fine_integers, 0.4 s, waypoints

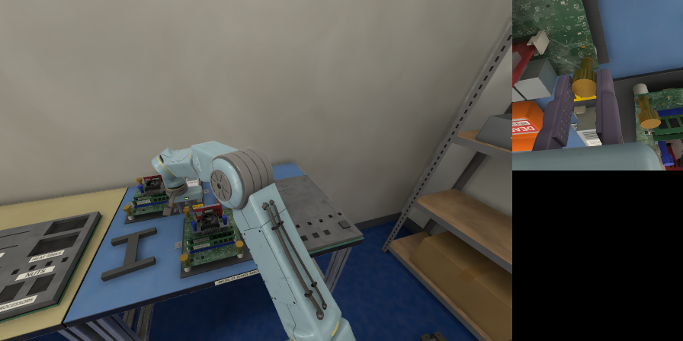R 575 279 47, 0 0 -100, 0 100 0, 22. Camera 26 160 526, 82 -23 -53, -28 -96 0
57516,27883,4655,47,31376,62,2165

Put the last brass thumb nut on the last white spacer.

58389,27407,4751,13794,28244,61,1700
